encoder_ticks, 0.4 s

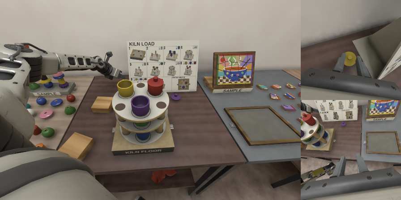R joints 117 73 -99 130 -78 58 8, 400 -167 276, 41 50 -76, 78 -63 0, 32. L joints 86 67 -115 59 -56 22 -27, 582 557 63, 71 0 -71, 0 -100 0, 31. Torso joints 372. Base. Head 32 43. Camera 111 44 471, 63 39 -68, 53 -85 0
3377,2877,922,3527,1155,2706,2138,32,3029,2813,739,2724,1415,2295,1745,31,372,0,0,2048,2410,2532

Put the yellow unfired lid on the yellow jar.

3377,2876,922,3527,1155,2706,2139,32,2942,2772,805,2653,1490,2290,1661,31,372,0,0,2048,2410,2530
